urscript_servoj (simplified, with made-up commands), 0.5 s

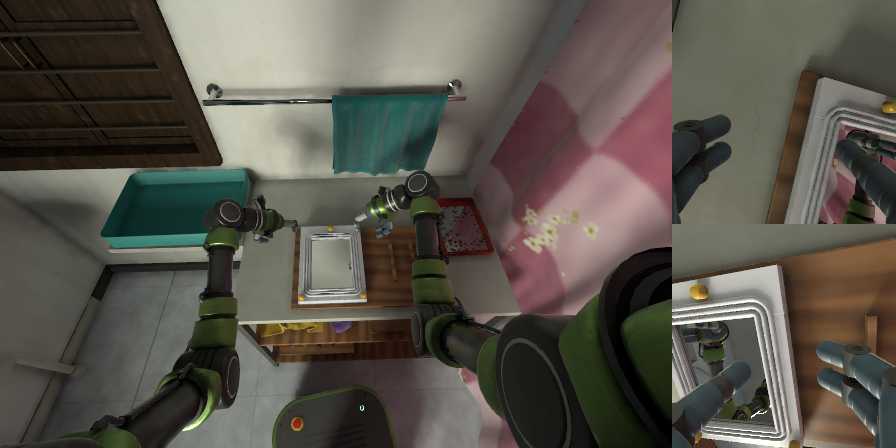R joints 13 17 88 54 -99 100, 586 -220 911, 8 21 -97, -20 -95 -22, 50, tips 0 -34 146, 12 33 147, -12 33 147. L joints -6 17 88 48 -82 93, 631 60 911, 30 -17 -94, -2 -98 17, 80, tips 0 49 145, 12 -48 146, -12 -48 147. Torso joints 667. Base. Head -11 54. Camera 105 -16 1662, 57 -11 -81, -20 -98 0
right: servoj([0.2349, 0.2938, 1.5433, 0.9396, -1.7241, 1.7446])
right: rq_move(154)
right: set_thumb([0.000, -0.034, 0.146])
right: set_index([0.012, 0.033, 0.147])
right: set_middle([-0.012, 0.033, 0.147])
left: servoj([-0.1096, 0.2934, 1.5308, 0.8356, -1.4292, 1.6244])
left: rq_move(94)
left: set_thumb([0.000, 0.049, 0.145])
left: set_index([0.012, -0.048, 0.146])
left: set_middle([-0.012, -0.048, 0.147])
set_torso([0.667])
set_base([0.000, 0.000, 0.0000])
set_head([-0.1997, 0.9490])

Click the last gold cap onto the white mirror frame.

right: servoj([0.2592, 0.2787, 1.5612, 0.9588, -1.7274, 1.7564])
right: set_thumb([0.000, -0.034, 0.145])
left: servoj([-0.1104, 0.2937, 1.5299, 0.8339, -1.4289, 1.6253])
left: rq_move(93)
left: set_thumb([0.000, 0.048, 0.145])
set_base([0.000, 0.000, 0.0001])
